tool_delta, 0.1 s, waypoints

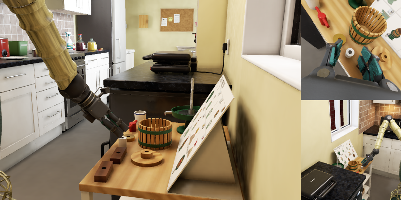R -116 325 968, 60 73 34, 50 -1 -87, 56. Camera 400, 0 22 98, 100 -1 0

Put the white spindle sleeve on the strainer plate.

R496504534500500500500
